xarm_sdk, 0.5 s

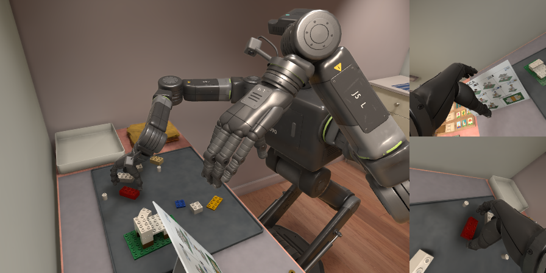R 596 -211 55, 0 0 -100, 59 -80 0, 81, tips 15 -1 124, 24 94 126, 6 95 126, -10 40 66, -22 39 60. L 525 258 397, 0 0 -100, -100 0 0, 96, tips 15 12 123, 21 -106 124, 4 -106 125, -13 -107 122, -28 -104 102. Base. Camera 782 545 656, -48 -73 -48, -84 54 2
right.set_servo_cartesian([596.5, -211.3, 54.9, 179.9, 0.0, 36.5])
right.set_gripper_position(716)
right.move_thumb(14.7, -1.2, 124.3)
right.move_index(23.5, 94.2, 125.7)
right.move_middle(5.9, 95.1, 125.5)
right.move_ring(-10.0, 40.0, 65.8)
right.move_little(-21.6, 39.2, 59.7)
left.set_servo_cartesian([524.6, 257.7, 397.0, -180.0, -0.1, -90.1])
left.set_gripper_position(850)
left.move_thumb(15.0, 12.0, 123.1)
left.move_index(21.1, -105.7, 124.2)
left.move_middle(4.0, -106.2, 125.3)
left.move_ring(-12.5, -106.9, 121.5)
left.move_little(-28.1, -104.4, 102.2)
base.move(0.0, 0.0, 0.0)

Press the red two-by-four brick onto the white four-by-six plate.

right.set_servo_cartesian([597.2, -210.8, 51.6, 180.0, 0.3, 35.9])
right.move_thumb(14.8, -1.2, 124.4)
right.move_index(23.5, 94.4, 125.6)
right.move_middle(5.8, 95.3, 125.5)
right.move_ring(-10.0, 40.1, 66.0)
right.move_little(-21.5, 39.2, 59.7)
left.set_servo_cartesian([524.7, 258.0, 396.7, -179.9, -0.1, -90.1])
base.move(-0.1, -0.1, 0.0)
